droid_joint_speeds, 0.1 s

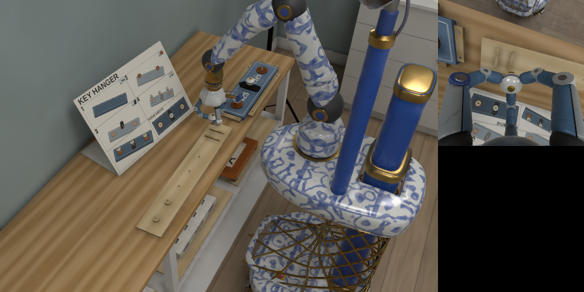R joints -1 21 4 123 -2 36 -70, 431 31 105, 0 0 -100, 24 97 0, 31, tips 0 -23 132, 20 12 132, -20 12 131. Torso joints 534. Base. Camera -153 1157 1265, 31 -63 -71, -89 -45 1

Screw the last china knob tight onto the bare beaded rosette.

[0.85, 0.01, 0.06, -0.01, 0.06, -0.05, -1.29, 0.89, 0.000, 0.000, 0.000, 0.000, 0.000, 0.000, 0.000, 0.000, 0.000, 0.000, 0.000, 0.000, 0.00]
